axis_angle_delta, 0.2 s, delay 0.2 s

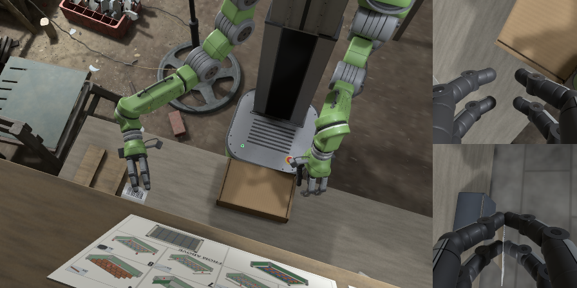R 680 -327 158, 84 50 -21, 17 11 98, 0, tips 19 -6 146, 18 5 147, -18 3 146, -18 -8 147. L 525 161 181, 40 0 -92, -79 -50 -35, 19, tips 18 18 147, 18 -17 146, -18 -18 146, -18 18 147. Base. Camera 948 31 1400, -36 -14 -92, -32 95 -2

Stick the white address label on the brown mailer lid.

right position: 0.2 -0.1 -0.2; rotation: -0.11 -0.70 0.71 0.1; thumb: 0.0 1.1 -0.6; index: 0.0 -1.8 -0.9; middle: 0.0 -1.5 -0.8; ring: 0.0 1.7 -0.8
left position: 0.2 -0.1 -0.1; rotation: 0.45 0.89 0.02 0.1; gripper: 2.0; thumb: 0.0 0.0 0.0; index: 0.0 0.0 0.0; middle: 0.0 0.0 0.0; ring: 0.0 0.0 -0.1
base: -0.9 0.3 0.0
